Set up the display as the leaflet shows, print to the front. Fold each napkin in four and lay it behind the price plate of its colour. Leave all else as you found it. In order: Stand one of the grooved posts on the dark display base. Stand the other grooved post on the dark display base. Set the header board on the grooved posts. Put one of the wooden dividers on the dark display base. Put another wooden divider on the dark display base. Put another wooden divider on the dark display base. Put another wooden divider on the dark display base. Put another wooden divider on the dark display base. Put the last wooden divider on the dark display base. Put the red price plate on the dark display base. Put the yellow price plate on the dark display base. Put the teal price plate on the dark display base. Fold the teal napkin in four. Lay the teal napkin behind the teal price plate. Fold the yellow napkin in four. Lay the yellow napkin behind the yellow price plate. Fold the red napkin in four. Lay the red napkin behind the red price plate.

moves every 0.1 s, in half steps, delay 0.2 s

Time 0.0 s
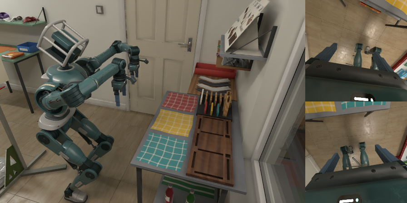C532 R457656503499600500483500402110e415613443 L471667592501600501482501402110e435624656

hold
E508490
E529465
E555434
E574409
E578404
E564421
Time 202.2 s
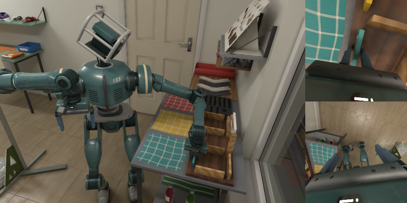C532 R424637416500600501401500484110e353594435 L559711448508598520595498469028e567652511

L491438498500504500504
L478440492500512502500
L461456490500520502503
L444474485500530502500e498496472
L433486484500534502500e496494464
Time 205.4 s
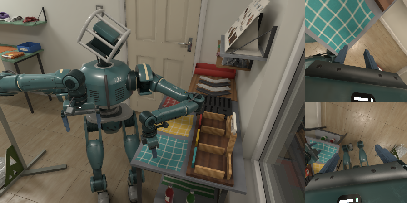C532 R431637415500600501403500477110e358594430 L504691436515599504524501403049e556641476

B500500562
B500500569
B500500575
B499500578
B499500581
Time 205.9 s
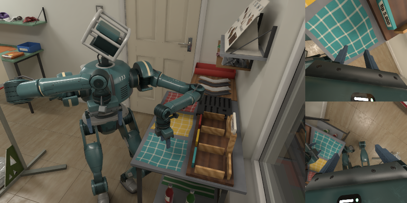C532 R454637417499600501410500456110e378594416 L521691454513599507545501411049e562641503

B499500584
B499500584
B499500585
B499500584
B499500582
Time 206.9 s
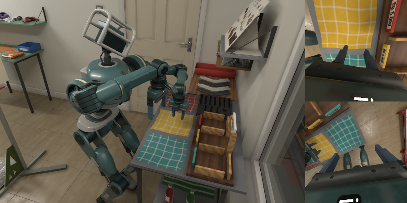C532 R508637447499600500450500413110e445594403 L543691514507599513587500451049e550641578

B499500549
B499500541
B500500533
B500500524
B500500514
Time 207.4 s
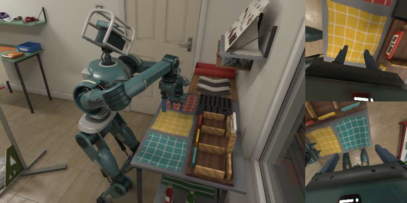C532 R520637462499600500467500406110e468594408 L542691534504599515595501468049e536641600

hold
hold
hold
hold
hold
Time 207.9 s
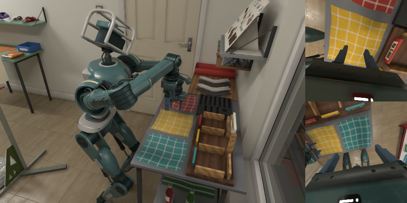C532 R522637465499600500470500405110e473594410 L541691538504599515596501471049e532641605

E490501
E467502
E434504
E401506
E373508
E355510
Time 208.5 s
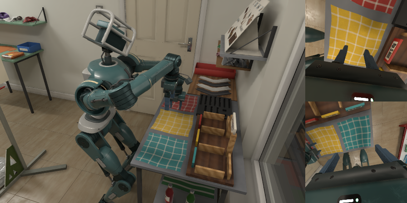C532 R522637465499600500470500405110e473594410 L541691538504599515596501471049e532641604

E349510
E354510
E370509
E398507
E434504
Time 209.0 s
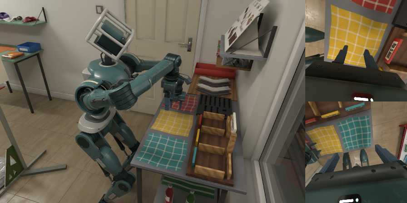C532 R522637465499600500470500405110e473594410 L541691538504599515596501471049e532641604

hold
hold
hold
hold
hold
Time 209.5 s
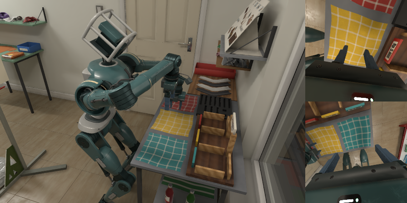C532 R522637465499600500470500405110e473594410 L541691538504599515596501471049e532641604

hold
R499506496500504500500 L499502496
R496516493500512500493 L498502492498500501500
R492530488503520501500 L495504485496500501500
R490542482503528501491 L493508477494500502500
R489548478503534501500 L490510469494500502500
R489552478503536501495 L489512464492500502500
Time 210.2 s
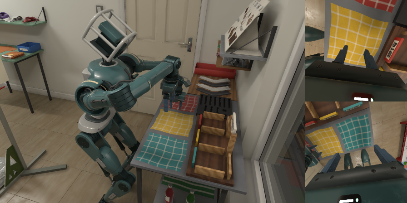C532 R521640464499600501463500407103e472595408 L541691537503599514596501472049e532641604

R489552478503536501500 L487514458492502502500
R489552478503538501495 L486516456490502503500
R487552479503538503500e479516479 L486516454490500503500
R487550479503536501494 L486514456490500503500
R489550478503536501500 L486514456490500501500
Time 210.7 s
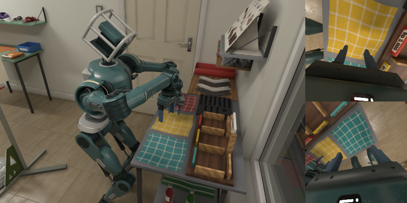C532 R518654458498600503435501424088e468601402 L538695527501600507596501471049e534644598

R488552476503536501495 L486514456490500501500
R489552478503536501500 L486516456490500503500
R487552479503536501494 L486514454490502503500
R487552479503538501500 L486514454490502503500
R489550478503538501495 L486514456490500503500
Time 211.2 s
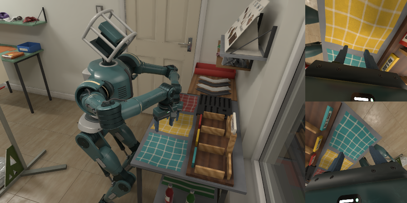C532 R514667452498600506414501450077e463607397 L534699515499600498596500471049e535649591

R489550478503536501500e481516487 L486516456490500503500
R489552478503536501495 L487518458490500503500
R490554480503536501500 L488520460492500502500
R490560482504534501496 L488524462494500502500
R496564487504532501500 L489526466496500499500
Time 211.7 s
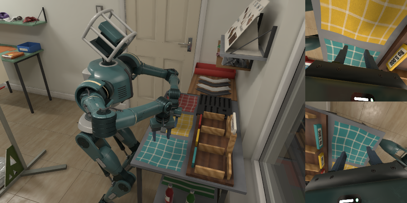C532 R511681447499600508402501481061e457612393 L530703503496599490595500470049e536653584

R498570492504532501497 L489530470496502501500
R501576497504530501500 L492532473
R500580500504528499500e508528500 L493532477498500501500
R503578501504526499500e511528501 L494528481
R503572501504524499496e508528500 L496522487
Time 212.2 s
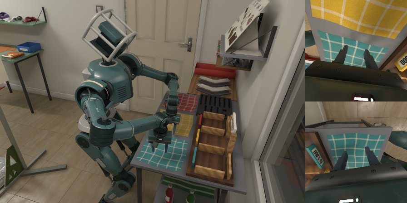C532 R510699444501599512401500511054e456620390 L527710495495599486595501469049e535657577

R502554499504518499500e509524503 L499514490
R500534500502512499500 L498510492
R500516500
R500504500500502500500
hold
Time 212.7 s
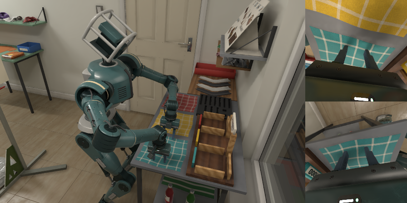C532 R510715444504599514405500530050e458627391 L526715491495599486595500469049e534660574

hold
R498504501 L500506500
R496508501 L500510500
R494512502 L500512500
R496510501 L500508500
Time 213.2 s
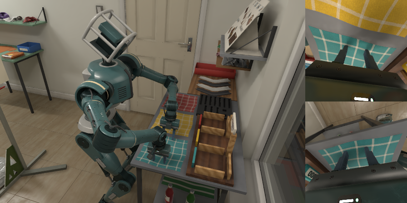C532 R510716444504599514405500531050e459627391 L526716491495599486595500469049e534660574

R498506501 L500506500
R500502500
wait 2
R500502500
R500504500 L500502500
R500504500 L500506500
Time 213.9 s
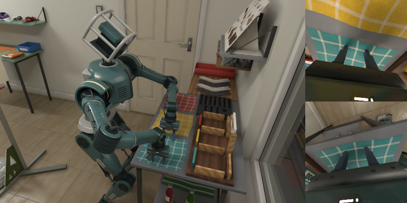C532 R509718444504599514405500531050e459628391 L526718491495599486595500469049e534661574

R501504502 L499508498
R501506502 L499506498
R501506502 L499508498
R500506500
R500508500 L499506498
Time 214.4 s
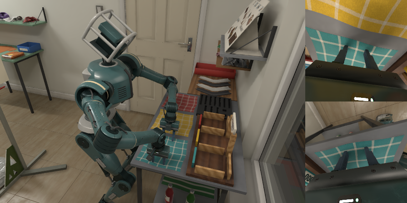C532 R509719445504599514405500530050e459629391 L526718491496599486595500469049e533662573

hold
R500506500
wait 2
R500506500501500497492 L499506498501500502492
hold
R502504499
hold
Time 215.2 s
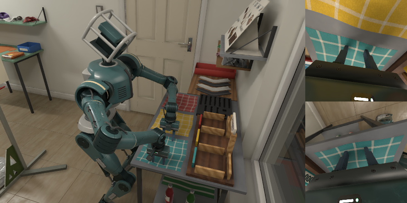C532 R509719445504599514405499530043e459629391 L527718491496599486595499470042e533662573

R504504499499502498494 L496506501499502503495
hold
L498506501501500502500
hold
R504506499500500500493 L498506501501500502492
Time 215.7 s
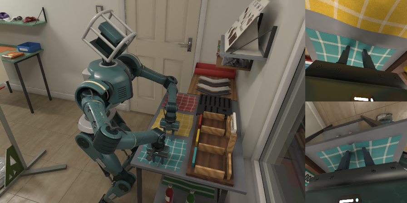C532 R509719445504599514405500531037e459629391 L527718491496599485595499469037e533662574

L498508501
hold
R501504497
R502504499499500498494 L496506501501500502495
R502506499
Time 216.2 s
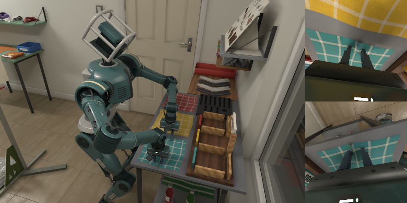C532 R509719445504599514405499531030e459629391 L527718491496599485595499469029e533662573

L498508501
hold
R502504499500500500493 L498508501503500501493
hold
L496506501501500502500
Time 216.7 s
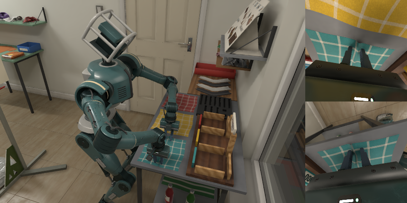C532 R509719445504599514405500531020e459629391 L527718491496599485595499469021e533662573

R500506500
R500506500500500500494 L498508501501500502493
hold
R499506498
hold
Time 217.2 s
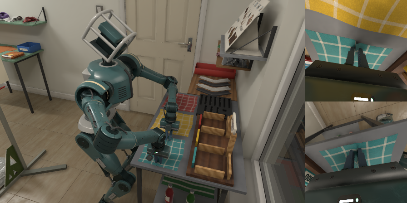C532 R509719445504599514405500531012e459629391 L527718491496599486595499469012e533662573

R499506498500500500494 L496508501501500502494
R499506498500500500494 L496508501501500502494
hold
L499506503501500502495
hold
R497506499501500502490 L499508503
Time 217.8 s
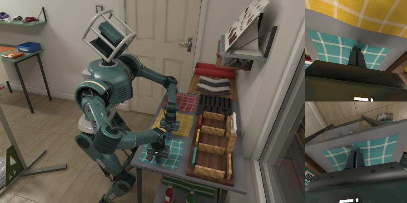C532 R509718445505599514405500531005e459629391 L527718491496599485595500469002e533662573

hold
hold
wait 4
R497502499 L499504503
R499494498 L499496503
R501480497 L502482499
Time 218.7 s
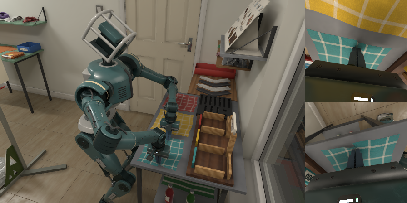C532 R509718445505599514405500531002e459629391 L527718491495599485595500469002e533662573

R505466496 L506468498502500499500
R507458496 L506460498
R508458498 L506458500
R510456497 L508456500
R511458496e498476501 L510460499
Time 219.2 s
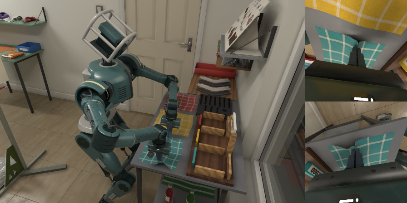C532 R510711444504599514405500531002e458626391 L527712490495599486595500469002e535659573

R517462495 L513460496
R521464493 L517462495
R522464491 L521464493
R526464490 L523464493
R527466492 L525464492
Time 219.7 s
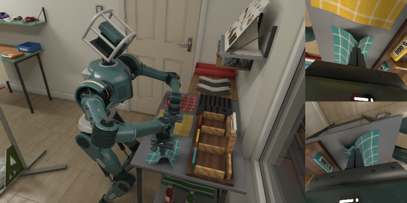C532 R515701443504599514405499531002e457621391 L531701489495599486595500469002e536653572

R527466492 L525466492
R527464492 L525466492
R527466492 L525466492
R527468492 L523466493
R524470490 L520468492
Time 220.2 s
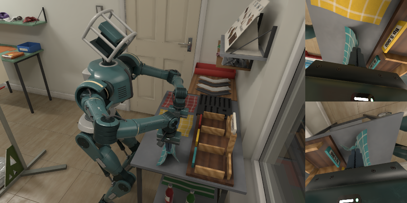C532 R522691441504599515405499531002e459618392 L537692487495599486595500469002e538648569

R517476493 L515478495
R511486496 L510486497
hold
R502498499 L502498499
hold
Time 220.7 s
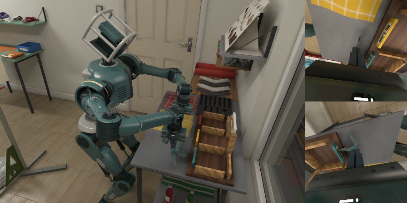C532 R527685439504599515405499531002e461616393 L541686486495599486595500470002e539644567

hold
hold
hold
hold
hold
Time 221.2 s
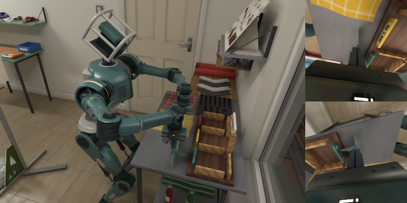C532 R527685439504599514405499531002e461616393 L542686486495599486595500469002e539644567

hold
hold
hold
hold
hold
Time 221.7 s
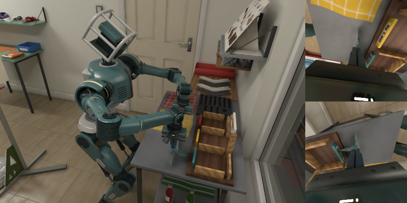C532 R527685439504599514405499531002e461616393 L542686486495599486595500469002e539644567

hold
hold
hold
hold
hold
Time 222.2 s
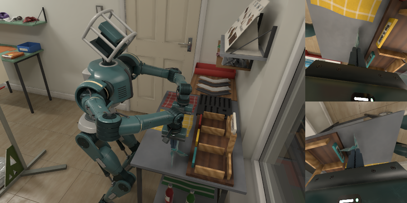C532 R527685439504599514405499531002e461616393 L542686486495599486595500469002e539644567

hold
hold
hold
hold
hold
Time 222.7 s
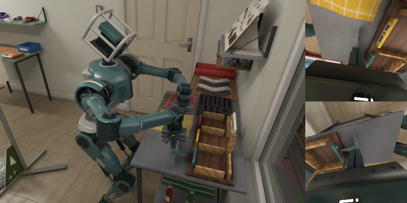C532 R527685439504599514405499531002e461616393 L542686486495599486595500469002e539644567

hold
R496504501497500499500 L496504501
R492508502 L492506502499500498500
R487512504499500496500 L487512506499500496500
R483516505498500494500 L483518507498500494500
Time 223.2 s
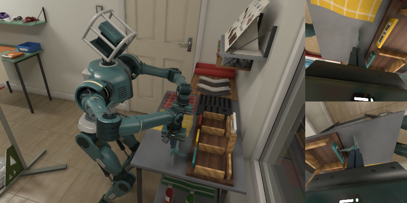C532 R526686439505599513405500531002e461616393 L541686486495599486595500470002e539644567

R479520507498500494500 L479522507498500494500
R477522507498500494500 L477520507498500494500
R475524508498500492500e483502493 L475522508498500492500
R475524508498500492500 L476522510498500492500
R475522508498500492500 L478522509498500492500
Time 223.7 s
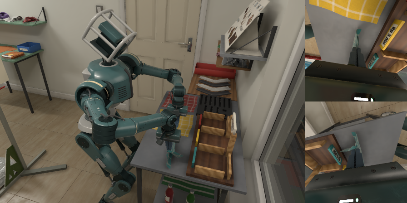C532 R521691441509599512405505531002e458618392 L536691488501599484595495469002e538647570

R475522508498500492500 L478522509497500490500
R476522505497500490500 L477524507497500490500
R478522505496500489500 L477522507497500490500
R477522507496500489500 L478524509497500490500
R477522507497500490500 L478524509496500489500
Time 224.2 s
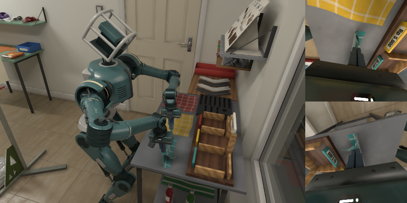C532 R515697443518598510406514531002e453619390 L530697490508598481594486470002e537650573

R477522507497500490500 L480522508496500489500
R476522505496500489500 L479522507499500490500
R476524505496500489500 L478524509499500490500
R477522507497500490500 L478524509496500489500
R477522507495500491500 L480522508496500489500
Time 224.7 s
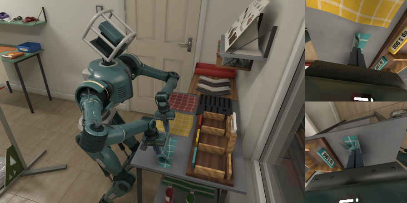C532 R509702445528596507408524530002e448623388 L524703491518596479592476470002e536654575

R477522507495500489500 L480522508497500490500
R476524505496500489500 L478522509499500490500
R476524505497500490500 L478522509498500488500
R476522505497500490500 L477522507496500489500
R479522507496500489500 L478524509497500490500
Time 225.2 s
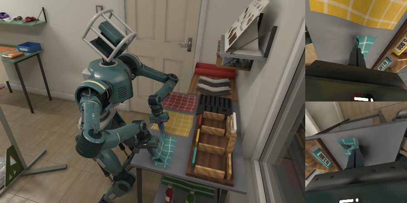C532 R503708447537593504410534529002e445628387 L518708493527593476590466471002e535658575

R479520507496502489500e487530500 L480522508499500490500
R479520507495502491500e489528497 L482520508499500490500
R484514503496500495500e489522499 L487514504498500492500
R492508500499500496500e492512500 L493510504
R496506499e492512500
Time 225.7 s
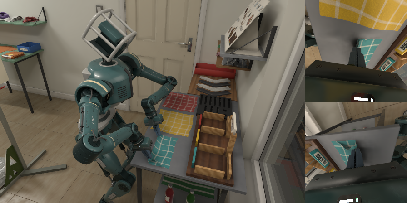C532 R497714449545590501414543528002e442635386 L512714495535590473586458472002e533662574

Re498504501
hold
hold
R500500500498500501522 L501500502501498497522
hold
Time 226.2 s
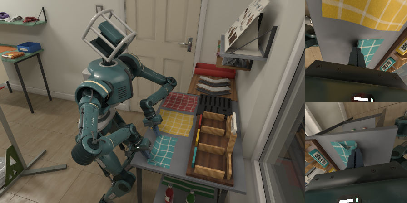C532 R496715449546589501415544528002e441637386 L512715495536589472586457472002e532664574

L500500500500500500500
hold
hold
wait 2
R498496501501500504500 L498498501501500502500
R494490500504498511500 L496496501
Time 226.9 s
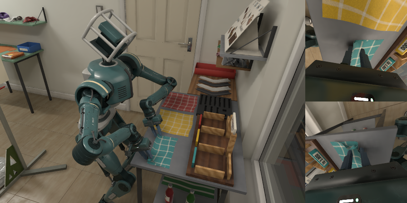C532 R496715449546589500414544528024e441637386 L512715496536589473586457472024e532664574

R490482503506498519500 L494494502502500506500
R489478505506494525503 L492492502503500510500
R496472508501488529500 L492490502504500513500
R504470507499482530500 L493486504505500515500
R513470507497478530500 L496482508507500517500
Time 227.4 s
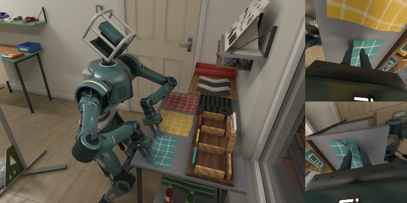C532 R494711450532595505408529526027e441633386 L510713496532591474588461472024e532663574

R518470505496476528503 L499480509507500517504
R521472506495474525500 L505478509505500517500
R519476509496472520500 L507478510506498519504
R518484511496470514500 L512476513506500519500
R517492514497466509505 L515474514505500517500
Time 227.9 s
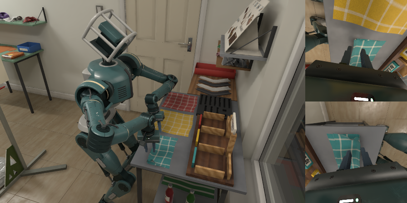C532 R498703451506600505400506505030e453625389 L510708498517596479593477470031e534660576

R515500516497464503500 L517474514505500517500
R516502518498464501500e532490515 L519476513505500517505
R516504518497464499500 L521478514504500513500
R516504518497462499504 L522480518503500510503
R515506516497462499500 L522482518502500508500
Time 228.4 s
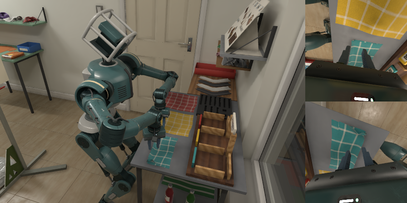C532 R503701455499600504404500474035e463622394 L515702502502599485595493469036e535656581

R515504516499462498500 L525484519502500506500
R516504518499462498500 L527486519501500504500
R516502518499464498504 L527488521501500502505
R518502517497464499500 L529490520
R516504518498462501500 L527490521
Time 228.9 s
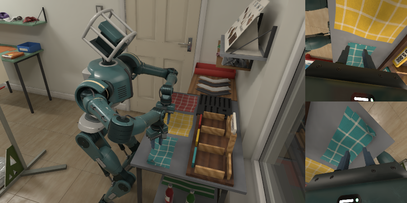C532 R507703460500600502419501442042e471622398 L521698507496599486595499469043e535652587

R516504518498462501500 L529490520
R516504518499462498505 L527490521500500500504
R515504516499464498500e520492517 L527490521
R516504518497464499500e523494520 L524492518
R516504518497464499500e520498517 L521494514
